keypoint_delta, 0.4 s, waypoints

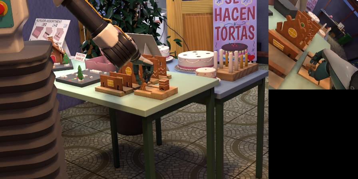R 6 474 1716, 2 100 2, 66 -3 75, 20, tips 15 30 124, 24 65 125, 6 65 125, -10 40 66, -22 39 59. Base. Camera 536, -2 29 96, 100 7 0

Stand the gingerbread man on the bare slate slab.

R501507500508500510492500492t500507500i500493500m500493500r500500500l500500500 B500500500
